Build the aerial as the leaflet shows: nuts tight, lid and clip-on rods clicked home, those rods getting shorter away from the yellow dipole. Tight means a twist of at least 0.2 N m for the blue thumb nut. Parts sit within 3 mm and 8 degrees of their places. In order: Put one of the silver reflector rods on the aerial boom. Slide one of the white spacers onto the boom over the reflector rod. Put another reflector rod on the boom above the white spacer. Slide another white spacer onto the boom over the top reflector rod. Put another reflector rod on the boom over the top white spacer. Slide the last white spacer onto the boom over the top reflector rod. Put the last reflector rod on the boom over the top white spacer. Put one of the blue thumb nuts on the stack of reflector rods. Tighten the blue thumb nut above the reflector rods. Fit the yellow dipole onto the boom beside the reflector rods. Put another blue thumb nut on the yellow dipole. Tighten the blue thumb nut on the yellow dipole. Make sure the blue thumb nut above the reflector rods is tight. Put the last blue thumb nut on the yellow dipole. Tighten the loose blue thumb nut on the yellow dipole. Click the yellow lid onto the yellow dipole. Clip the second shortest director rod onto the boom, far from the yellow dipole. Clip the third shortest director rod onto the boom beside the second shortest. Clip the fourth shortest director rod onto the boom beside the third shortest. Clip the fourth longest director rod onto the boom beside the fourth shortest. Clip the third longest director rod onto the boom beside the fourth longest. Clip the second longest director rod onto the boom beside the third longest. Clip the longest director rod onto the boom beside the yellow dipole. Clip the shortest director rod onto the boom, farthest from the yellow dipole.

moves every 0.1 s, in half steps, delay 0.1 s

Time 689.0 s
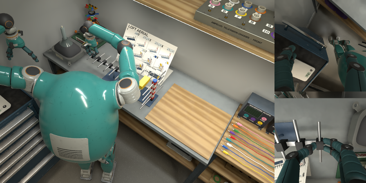C552 R436763539500600503417498555014t500484644i512514645m488514646e495706491 L355713470500600501599500489126t500575645i512426647m488426647e310672412

R502532500
Rt500532482i500475488m500474488
hold
R502518502
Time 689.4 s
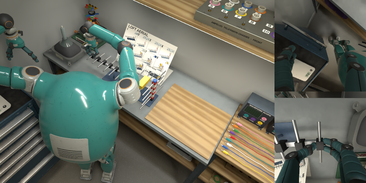C552 R436763539499600503417497555013t500484643i512514645m488514645e495706491 L355713470500600501599500489126t500575645i512426647m488426647e310672412

R500508502
R500500502
R502492500
R502492500
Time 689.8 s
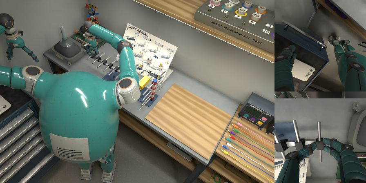C552 R436763539500600502417498555013t500484644i512514645m488514646e495706491 L355713470500600501599500489126t500575645i512426647m488426647e310672412

hold
hold
hold
R500494502t500525487i500480491m500479491
Rt500509497i500493498m500493498
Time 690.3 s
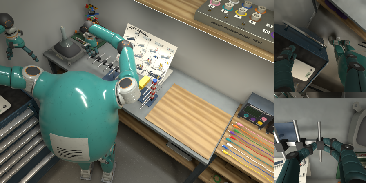C552 R436762539500600502417498555014t500484644i512515646m488515646e495706491 L355712470500600501599500489126t500575645i512426647m488426647e310672412

Rt500499500i500501500m500501500
Rt500498500i500502500m500502500
Rt500498499i500502499m500502499
hold
